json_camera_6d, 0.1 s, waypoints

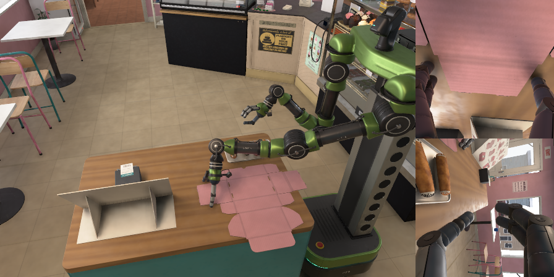R 207 -109 1703, -85 46 -26, -22 -75 -62, 32, tips 0 -25 145, 12 24 146, -12 24 146. L 5 255 1474, -22 78 58, 16 62 -77, 126, tips 0 80 142, 12 -80 143, -12 -79 144. Base. Camera 1123, -4 -79 -62
{"right": {"position": [0.207, -0.109, 1.703], "rotation": [0.476, 0.473, -0.741, -0.216, -0.754, -0.620], "gripper": 0.032, "thumb": [0.000, -0.025, 0.145], "index": [0.012, 0.024, 0.146], "middle": [-0.012, 0.024, 0.146]}, "left": {"position": [0.005, 0.255, 1.474], "rotation": [0.963, 0.079, 0.258, 0.155, 0.619, -0.770], "gripper": 0.126, "thumb": [0.000, 0.080, 0.142], "index": [0.012, -0.080, 0.143], "middle": [-0.012, -0.079, 0.144]}, "base": [0.000, 0.000, 0.000]}

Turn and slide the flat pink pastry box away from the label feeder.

{"right": {"position": [0.207, -0.109, 1.702], "rotation": [0.468, 0.476, -0.745, -0.226, -0.750, -0.621], "gripper": 0.032, "thumb": [0.000, -0.025, 0.145], "index": [0.012, 0.024, 0.147], "middle": [-0.012, 0.024, 0.147]}, "left": {"position": [0.004, 0.256, 1.474], "rotation": [0.963, 0.079, 0.258, 0.155, 0.620, -0.769], "gripper": 0.126, "thumb": [0.000, 0.080, 0.143], "index": [0.012, -0.078, 0.144], "middle": [-0.012, -0.078, 0.145]}, "base": [0.001, 0.000, -0.001]}
